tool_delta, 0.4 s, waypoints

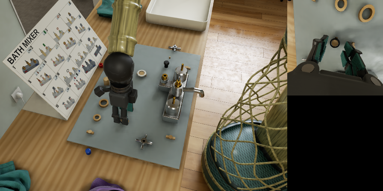R -67 735 514, 0 100 0, 26 0 97, 48. Camera 797, 0 78 63, 100 0 0

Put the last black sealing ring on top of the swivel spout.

R500499523500500500500
